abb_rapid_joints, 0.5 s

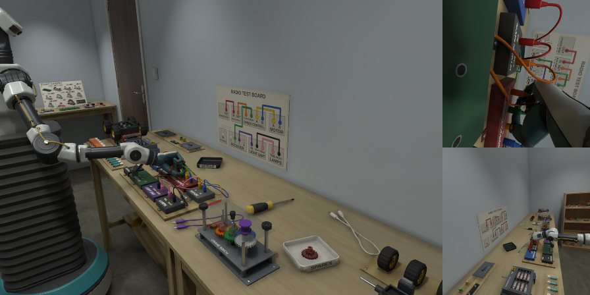R joints 10 45 73 40 -19 -60, 536 -632 48, 49 -68 -55, 84 55 7, 0, tips 16 36 107, 18 56 109, 7 45 62, -10 43 56, -22 41 51. Torso joints 340. Base. Camera 26 -1675 533, 53 79 -31, 83 -56 -3
MoveAbsJ [9.5,45.4,73.2,39.9,-18.7,-60.1], vmax, fine, tool0;
g_MoveTo 0.0;
Set_thumb [16.3,36.0,106.6];
Set_index [18.4,56.3,108.7];
Set_middle [6.7,45.3,62.3];
Set_ring [-10.0,43.2,55.9];
Set_little [-21.8,41.3,51.3];
Set_torso [340.4];
Set_base [0.0,0.0,0.0];

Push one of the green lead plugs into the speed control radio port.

MoveAbsJ [9.8,44.9,72.5,40.6,-18.4,-61.2], vmax, fine, tool0;
Set_thumb [20.1,55.0,94.6];
Set_index [22.4,37.3,95.8];
Set_middle [6.7,44.3,65.3];
Set_ring [-10.0,42.2,57.9];
Set_little [-21.8,41.3,52.3];
Set_base [0.0,0.1,0.0];
